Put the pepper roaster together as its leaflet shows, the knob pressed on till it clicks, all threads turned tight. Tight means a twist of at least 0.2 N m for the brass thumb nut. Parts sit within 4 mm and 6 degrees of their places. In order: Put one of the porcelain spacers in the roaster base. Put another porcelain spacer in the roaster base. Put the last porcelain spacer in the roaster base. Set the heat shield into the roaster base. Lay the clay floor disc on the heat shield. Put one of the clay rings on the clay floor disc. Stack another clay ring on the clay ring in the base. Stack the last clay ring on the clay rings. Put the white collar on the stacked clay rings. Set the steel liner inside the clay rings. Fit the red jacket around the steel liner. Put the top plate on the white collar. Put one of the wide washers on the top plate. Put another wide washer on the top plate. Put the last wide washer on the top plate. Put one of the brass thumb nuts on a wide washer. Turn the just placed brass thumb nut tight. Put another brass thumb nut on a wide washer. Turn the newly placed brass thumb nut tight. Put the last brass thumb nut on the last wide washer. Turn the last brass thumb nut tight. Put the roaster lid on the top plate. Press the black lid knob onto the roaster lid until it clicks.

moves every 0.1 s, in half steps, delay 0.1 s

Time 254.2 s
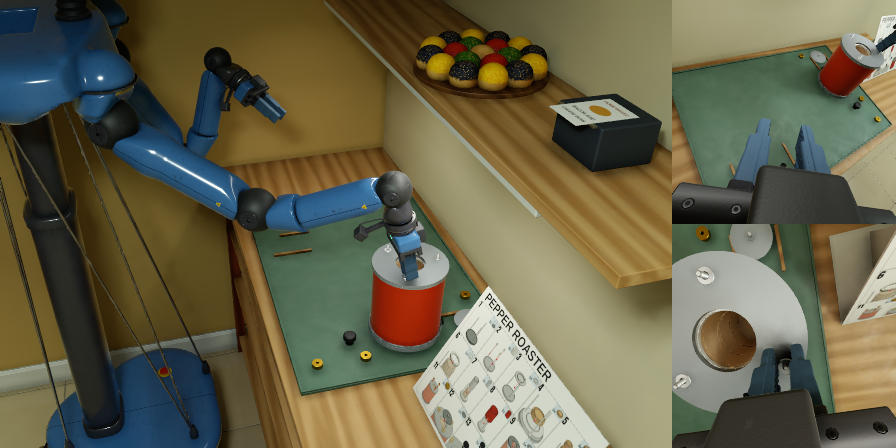C533 R542731555522597506525500403015e456699571 L462696685575555462463487408028e389738703

R498508501
hold
R500500500
hold
hold
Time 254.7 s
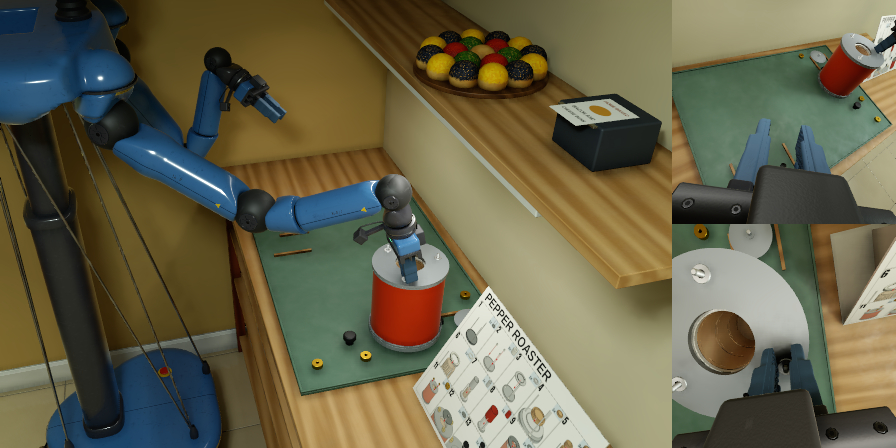C533 R542733555521597506525500403015e456700571 L462696685575555462463487408028e389738703

R499498498500500500511
hold
hold
hold
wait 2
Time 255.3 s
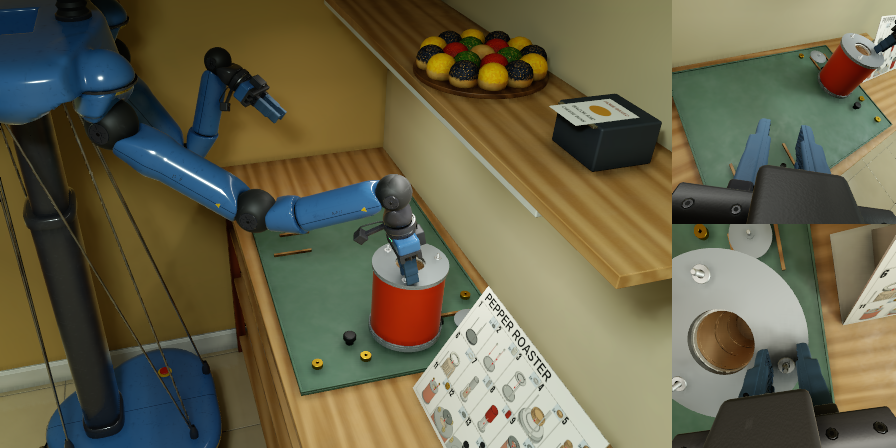C533 R542733555521597506525500403026e456700571 L462696685575555462463487408028e389738703

R498496501
R497478499498498501500
R492464492498496501500
R480468480499492503500
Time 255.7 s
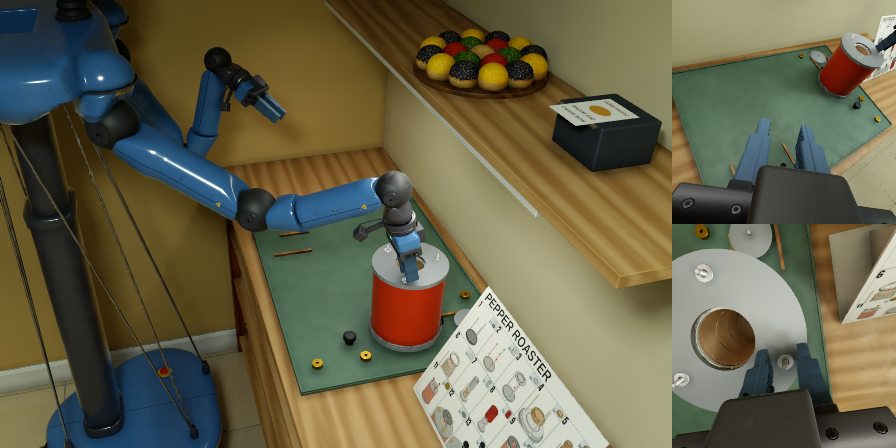C533 R541729555521598505526500404026e456699571 L462696685575555462463487408028e389738703

R467486466500488504517
R457508453498484505500
R451532445496480506500
R453550453494480507500
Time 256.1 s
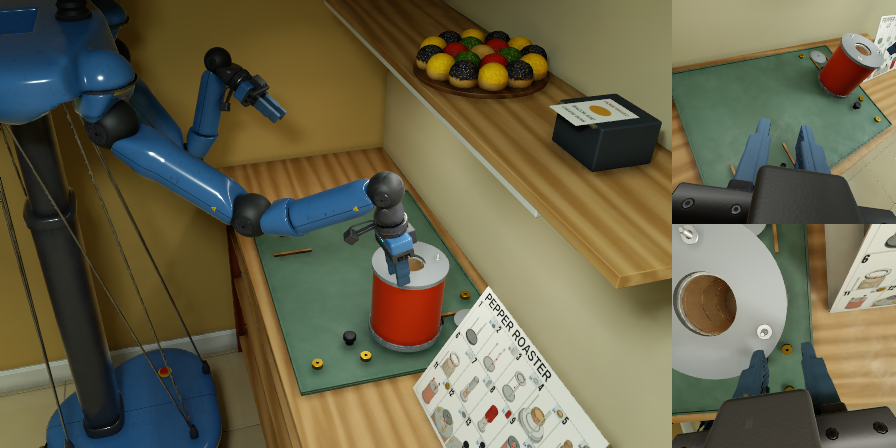C533 R534728546517598506536499407042e454700567 L462696686575555462463487408028e389738703

R459564468495480509500
R465578485495478509500
R464590494495476509500
R468596501495478509500
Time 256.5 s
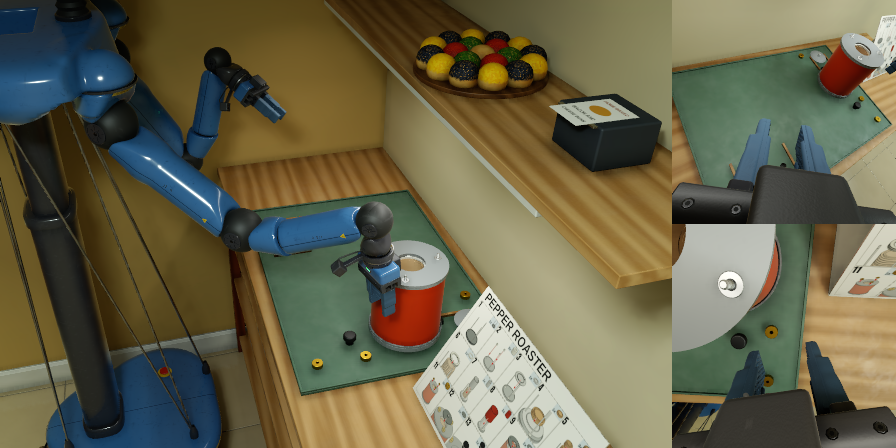C533 R525744540511599505551499414043e448708565 L462696685575555462463487408028e389738703

R472596506495478509500
R477594512495478509500
R483588516494480507500
R490568517496484506500
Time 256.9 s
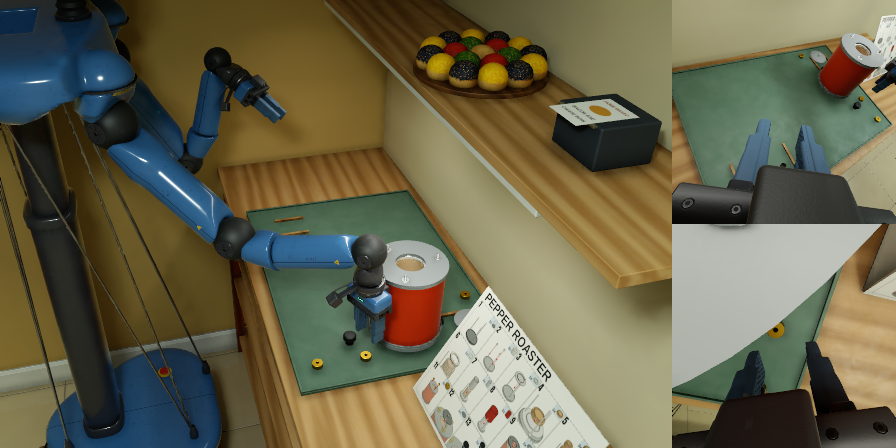C533 R519765542503600502565500424043e443716568 L462696685575555462463487408028e389738703

R497546517496488506500
R500522509
hold
hold
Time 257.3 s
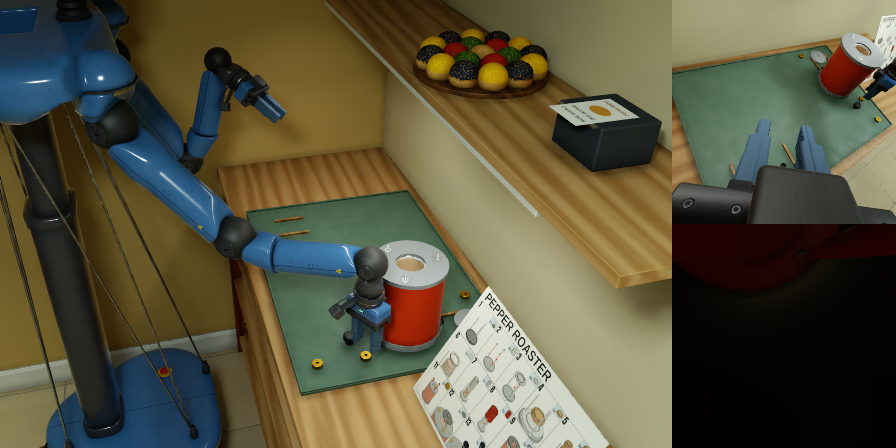C533 R518774545500600500571500429043e443717570 L462696686575555462463487408028e389738703

hold
R500504500
R500524500
R500542500
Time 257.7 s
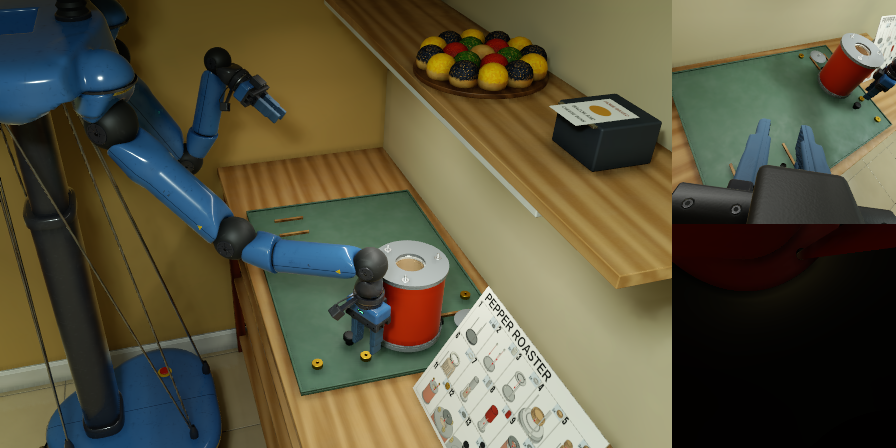C533 R518775544500600500570500429043e443717570 L462696685575555462463487408028e389738703

R500546500
R500540500
R500522500499500498500
hold
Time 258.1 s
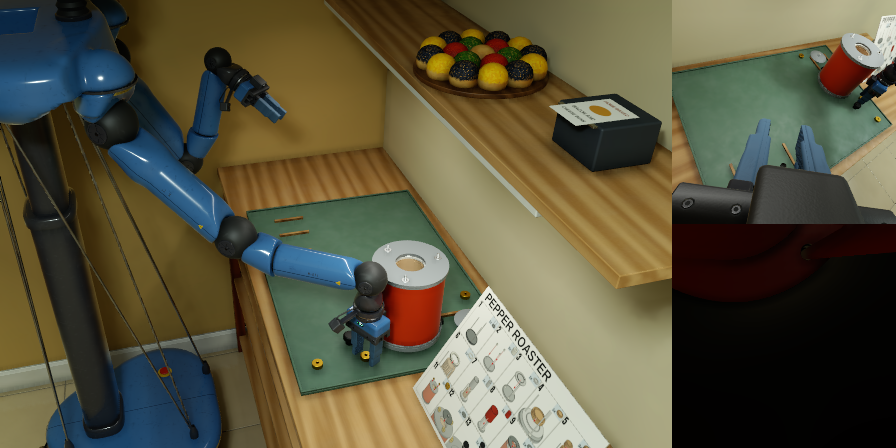C533 R518785544500600500570500429043e443716570 L462696685575555462463487408028e389738703

hold
R498498501500500500470
hold
R499500498
hold
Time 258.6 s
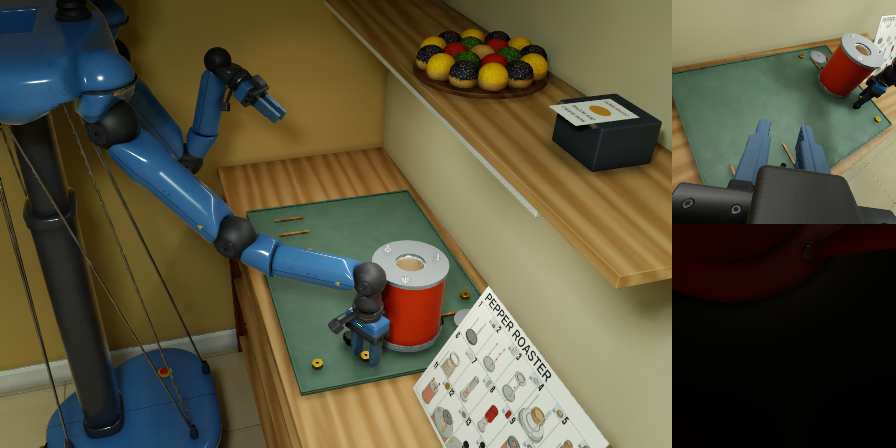C533 R518785545500600500571500429043e443717570 L462696685575555462463487408028e389738703

hold
hold
hold
hold
R500480500
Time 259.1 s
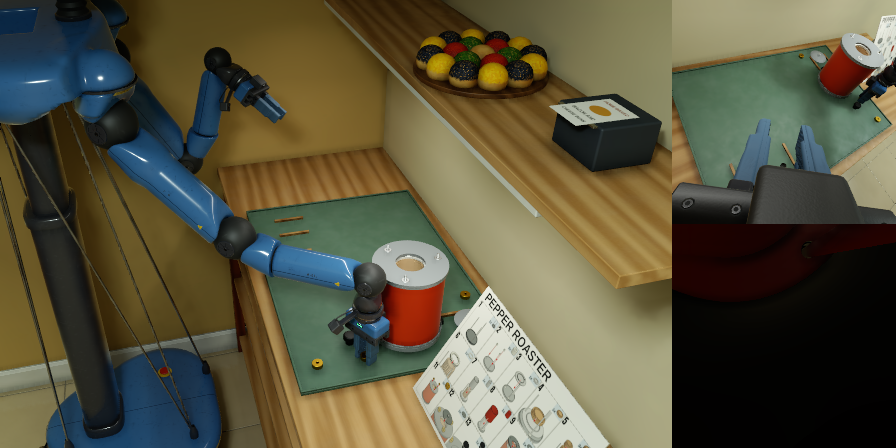C533 R518785544500600500570500429025e443717570 L462696685575555462463487408028e389738703

R500460496
R500442489502494499500
R502428484502488499500
R508414483502484499500
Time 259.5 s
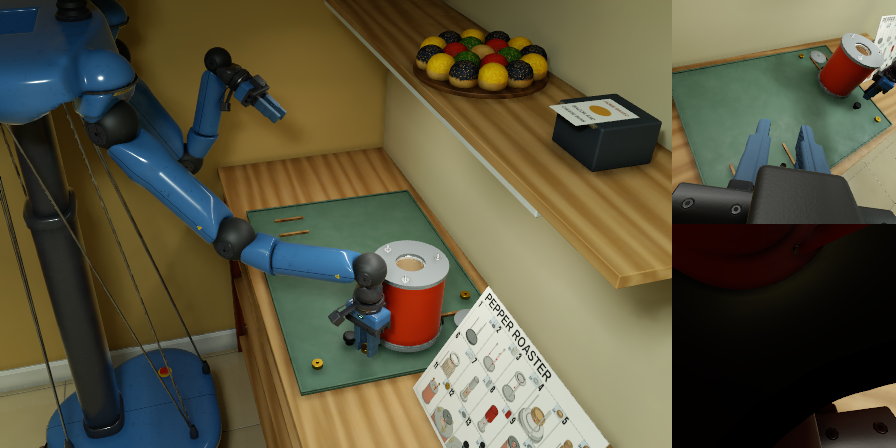C533 R519775543501600501573500431025e443717569 L462696685575555462463487408028e389738703

R516404486502482499500
R523402492500480500500
R528404499498478501500
R533406505498476501500
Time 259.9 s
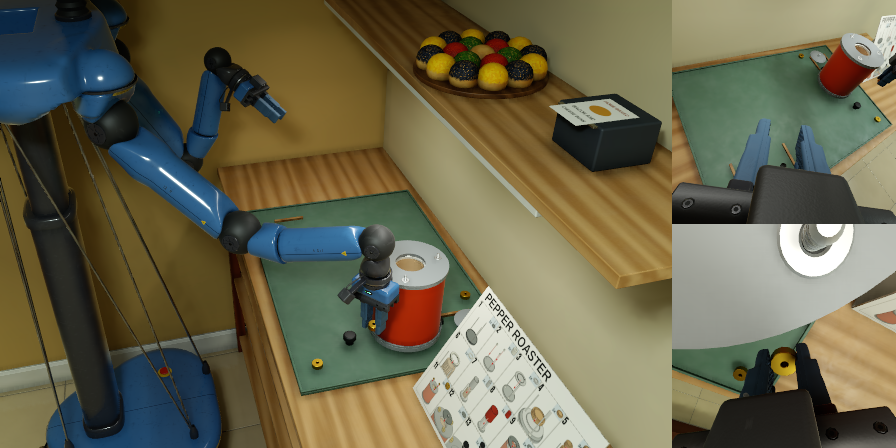C533 R523754540501600501582500443025e447711567 L462696685575555462463487408028e389738703

R535408511498476501500
R539412518500476500500
R540420526500478500500
R540436537500478500500
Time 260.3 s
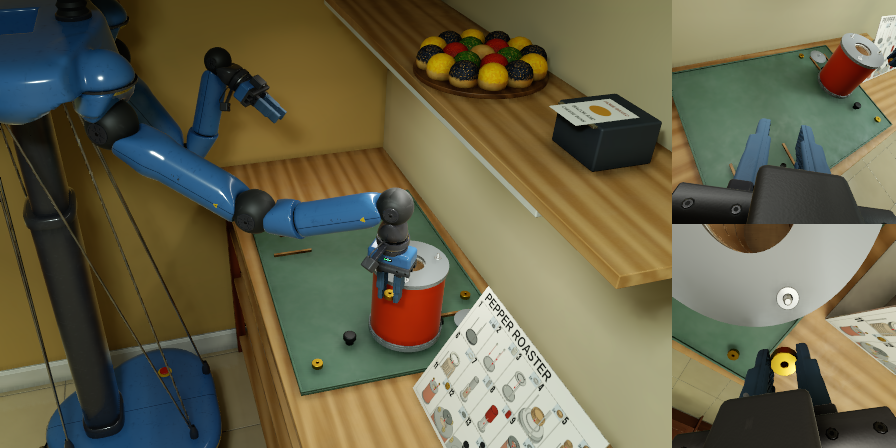C533 R531734543501600501591500459025e456697566 L462696685575555462463487408028e389738703

R538456546500480500500
R531480545500484500500
R522498539500488500500
R510504522499494498500
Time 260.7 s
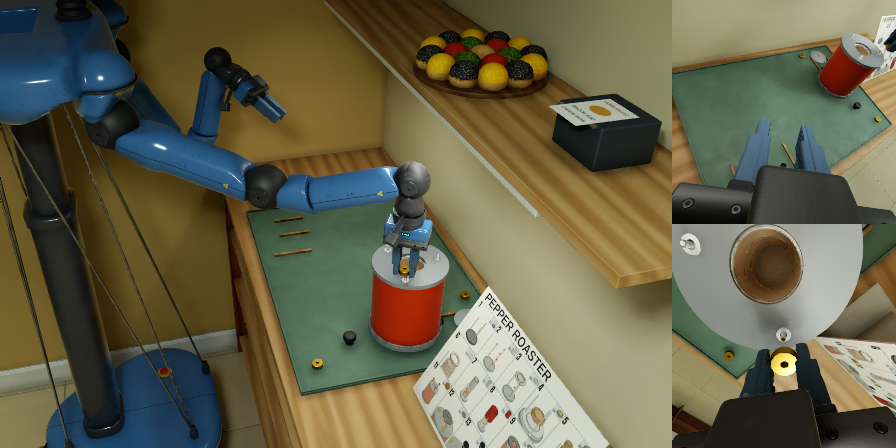C533 R539727552500600501596500472025e462684571 L462696686575555462463487408028e389738703

hold
R499500498500500500500
hold
hold
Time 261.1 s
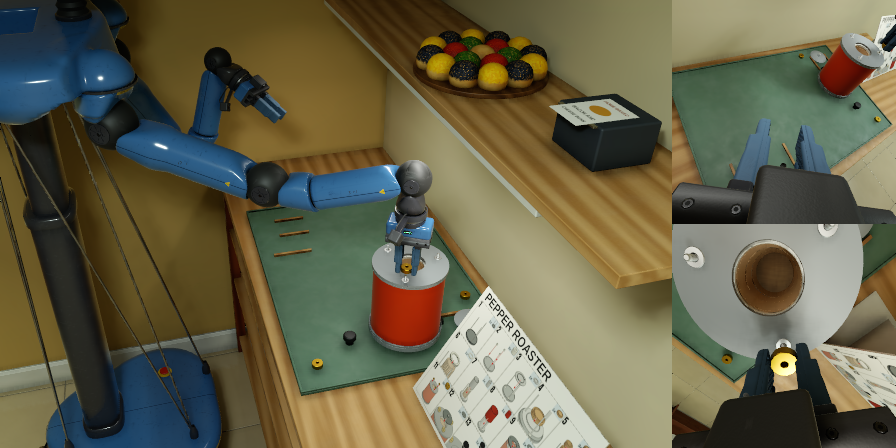C533 R539727554500600500596500473025e463683572 L462696685575555462463487408028e389738703

R498500501
R498504501
R497508499501498502500
R497510499
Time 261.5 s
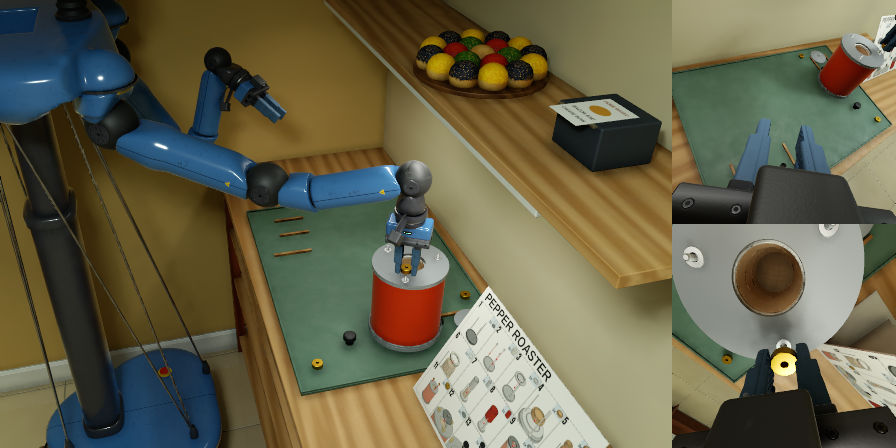C533 R539728554500600500596500474025e463683572 L462696686575555462463487408028e389738703

R500508500
R500508500
R500506500
R500510500
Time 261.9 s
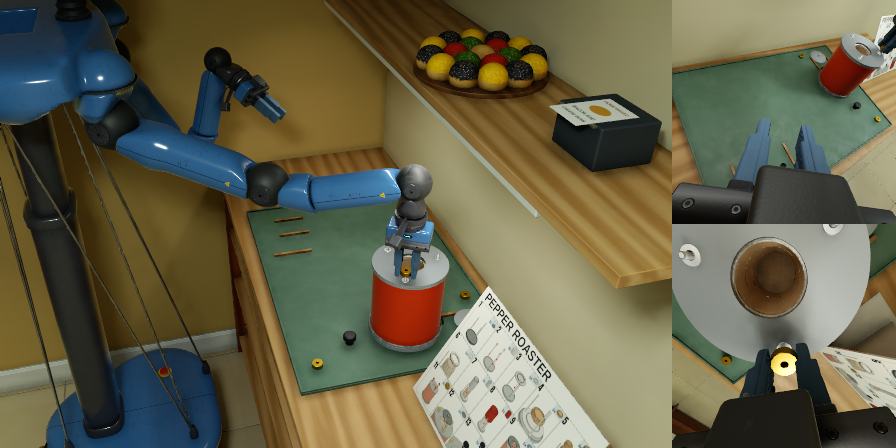C533 R539730554500600501597500474025e463683572 L462696685575555462463487408028e389738703

R500510500
R498506501
hold
R499500498
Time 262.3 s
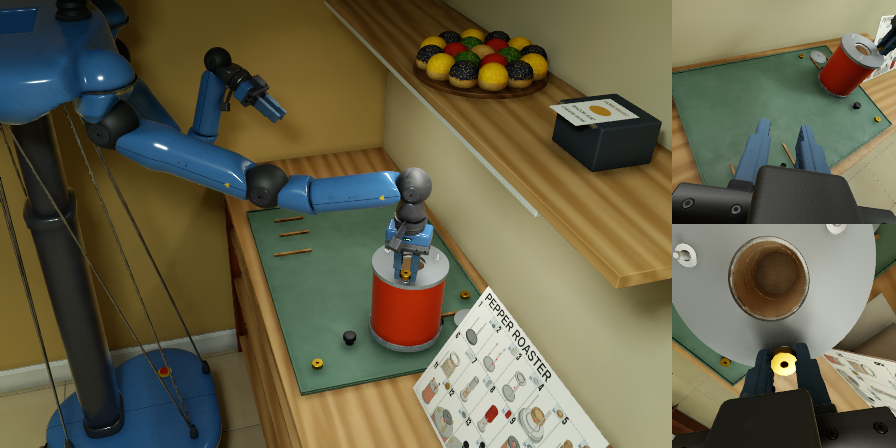C533 R539732554500600500597500474025e462684572 L462696685575555462463487408028e389738703

hold
R499500498500502500500
R499500498500532500500
R500500500498576501500
R500500500498600501500
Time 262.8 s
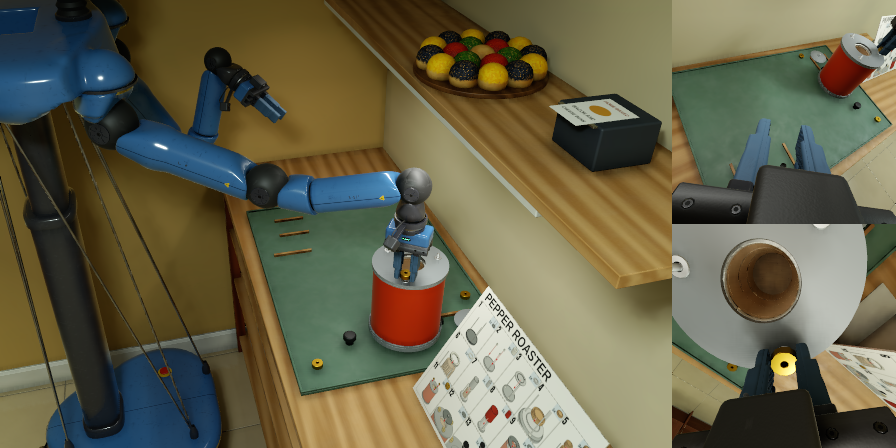C533 R539732554500600501590501457025e462684572 L462696686575555462463487408028e389738703

R499500498499606498500
R499500498499606498500
R499500498500606500500
R499500498500606500500
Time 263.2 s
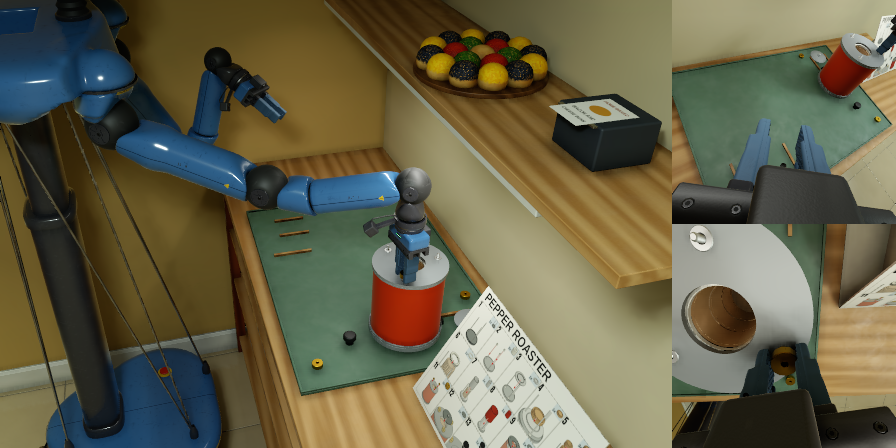C533 R539732554500600500532500405025e462685572 L462696686575555462463487408028e389738703

R499500498498606501500
R499500498500606500500
R499500498500606500500
R499500498500606500500
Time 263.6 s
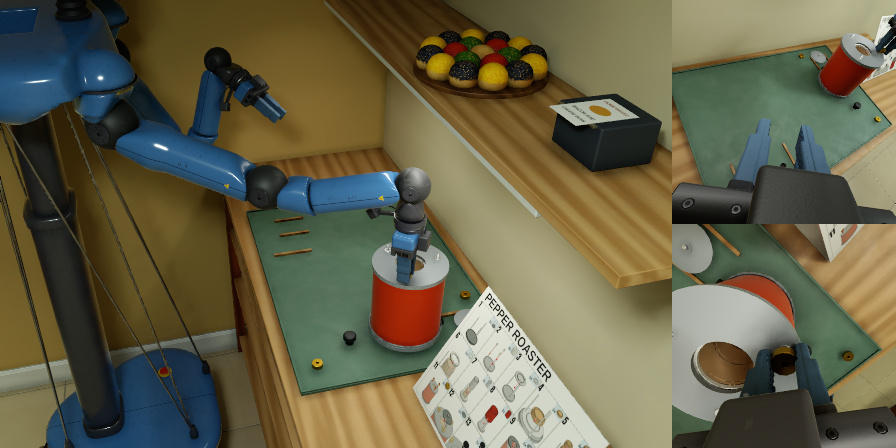C533 R539732554500600500453500412025e462685572 L462696686575555462463487408028e389738703

R499500498500608500500
R499500498501608502500
R499500498500606500500
R499500498498606501500
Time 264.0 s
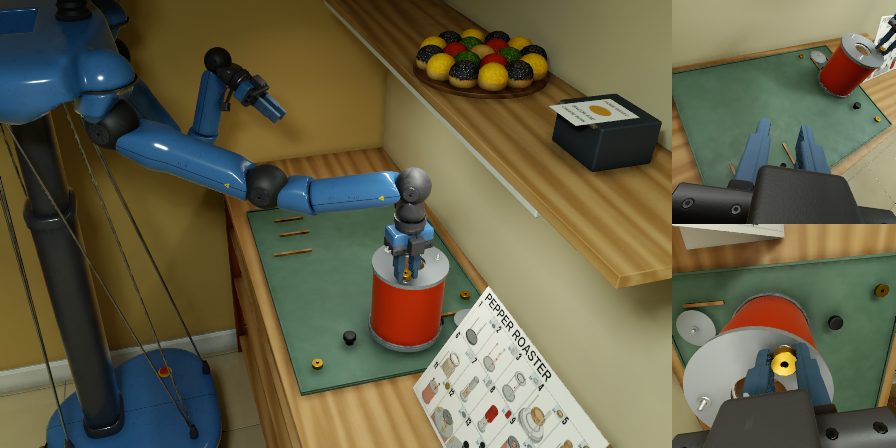C533 R539732555500600501404500474025e462685572 L462696686575555462463487408028e389738703

R499502498498606501500
R499502498500606500500
R499502498500606500500
R499502498500606500500
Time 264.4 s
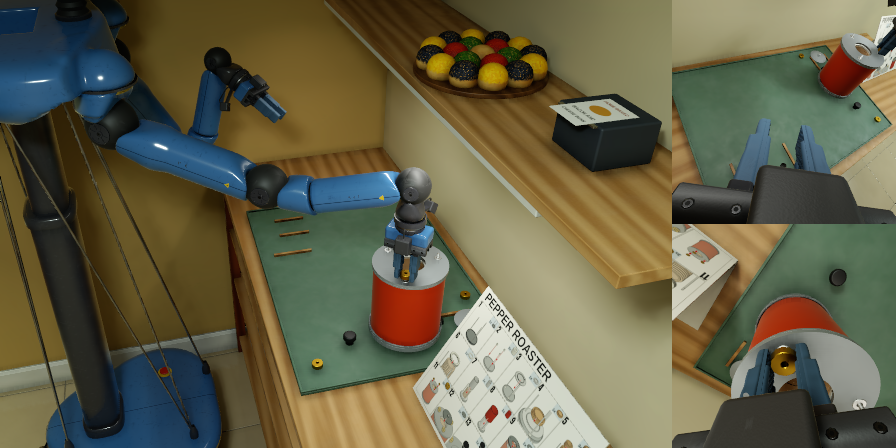C533 R539732554500600500414500552024e462685572 L462696686575554462463487408028e389738703

R499502498500606500511
R499502498500606500500
R499502498500604500500
R499500498500540500500
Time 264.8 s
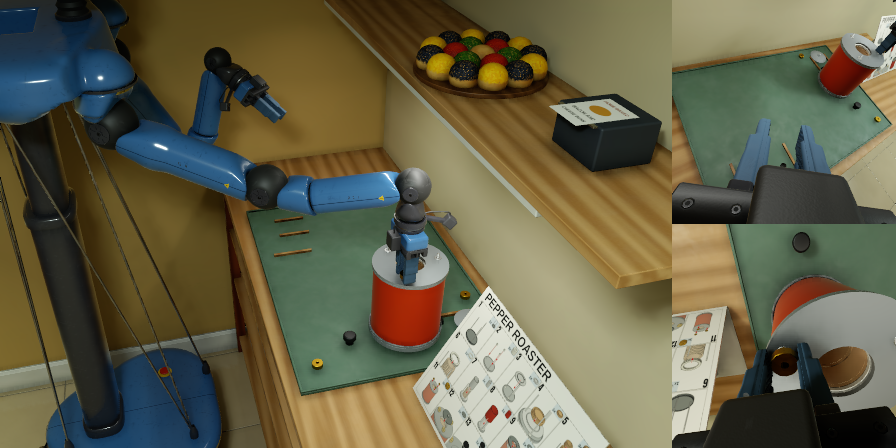C533 R539732554500600500479500598034e462685572 L462696686575555462463487408028e389738703

R500498500500452500500
R500498500500404500500
R501498502500392500500
R500498500500390500500
